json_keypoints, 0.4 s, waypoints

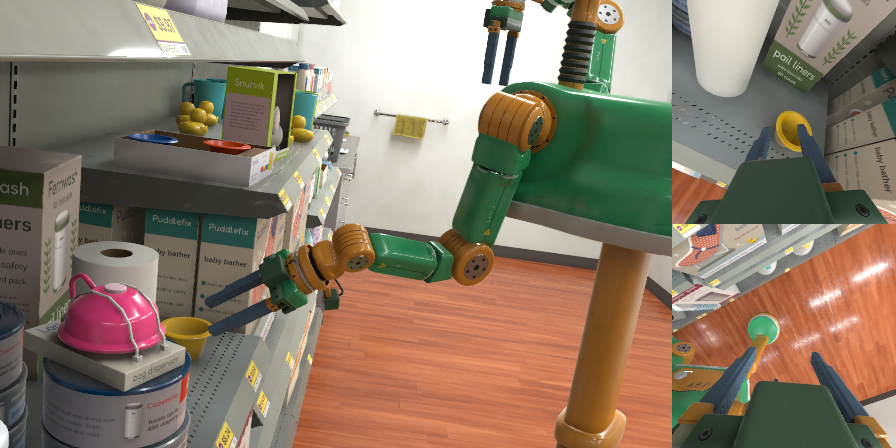R 273 -233 476, 0 0 -100, 0 -100 0, 80. L 370 429 91, 72 38 -58, 69 -48 54, 38. Camera -296 1169 478, 53 -82 -23, -82 -56 13
{"right": {"points": [273.3, -233.1, 595.5, 273.0, -183.1, 475.5, 273.0, -283.1, 475.5]}, "left": {"points": [283.6, 382.8, 159.8, 390.4, 414.7, 106.5, 350.2, 442.9, 74.9]}}

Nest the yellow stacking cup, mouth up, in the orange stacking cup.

{"right": {"points": [273.7, -232.9, 595.4, 273.6, -182.9, 475.4, 273.6, -282.9, 475.4]}, "left": {"points": [318.2, 394.7, 115.4, 425.2, 426.6, 62.5, 384.6, 455.0, 30.3]}}
